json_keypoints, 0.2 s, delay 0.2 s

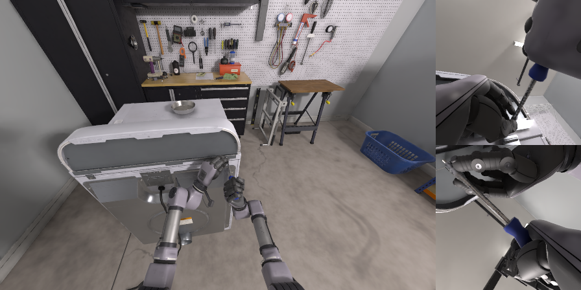R 562 -88 960, -3 -43 90, -2 90 43, 0, tips 16 61 109, 21 40 66, 5 39 67, -11 34 62, -26 33 59. L 697 -31 903, 70 -71 -4, -3 3 -100, 5, tips 15 -38 124, 22 -62 125, 5 -55 125, -11 -37 59, -27 -36 54. Base. Head 0 40. Camera 243 1 1385, 76 0 -64, 0 -100 0
{"right": {"points": [565.2, -36.4, 851.6, 562.2, -97.0, 955.6, 561.7, -78.9, 964.2], "thumb": [15.7, 61.2, 109.0], "index": [21.5, 40.3, 65.8], "middle": [5.0, 39.0, 66.8], "ring": [-10.8, 33.7, 61.7], "little": [-26.0, 32.5, 58.9]}, "left": {"points": [613.0, 54.1, 907.5, 696.6, -31.1, 890.3, 697.3, -31.8, 915.4], "thumb": [15.2, -38.4, 123.9], "index": [21.8, -61.7, 125.4], "middle": [5.0, -55.3, 125.2], "ring": [-11.2, -37.2, 58.9], "little": [-26.8, -35.9, 54.4]}, "base": [0.0, 0.0, 0.000], "head": [0.001, 0.698]}

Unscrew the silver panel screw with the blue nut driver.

{"right": {"points": [578.8, -57.5, 857.5, 558.6, -79.5, 974.1, 558.6, -59.6, 976.2], "thumb": [22.8, 83.0, 90.4], "index": [21.4, 42.6, 61.2], "middle": [5.0, 39.8, 56.8], "ring": [-11.8, 40.2, 63.0], "little": [-26.2, 33.8, 52.9]}, "left": {"points": [616.0, 51.4, 909.1, 699.7, -33.9, 893.8, 700.3, -34.5, 916.0], "thumb": [16.4, -41.6, 123.1], "index": [22.0, -62.4, 125.4], "middle": [5.0, -55.6, 125.9], "ring": [-10.7, -36.5, 59.5], "little": [-27.0, -35.3, 54.9]}}
